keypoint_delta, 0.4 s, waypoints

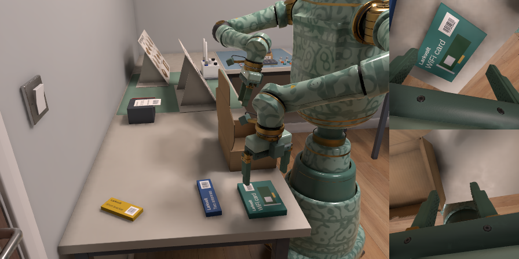R 169 434 1148, -24 97 -2, -11 0 99, 50. L 172 486 723, -1 100 5, 91 -1 42, 110. Base. Camera 1370, -2 43 90, 100 4 0

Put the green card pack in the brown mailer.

R500500500 L488512473520501451489500526 B500500500
